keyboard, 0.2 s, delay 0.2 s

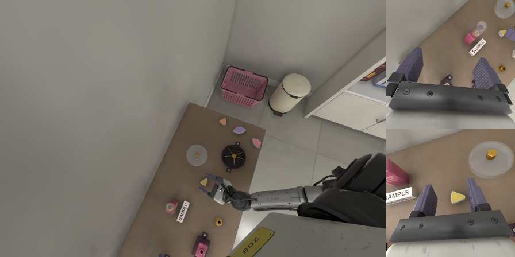R 59 861 72, -77 47 43, 48 0 88, 57. L -153 717 -196, -19 67 72, 97 0 26, 94. Base. Head -39 69. Camera 933, 0 93 36, 100 0 0

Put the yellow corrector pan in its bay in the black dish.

R> a4 f9 w8 k4 e3 l5
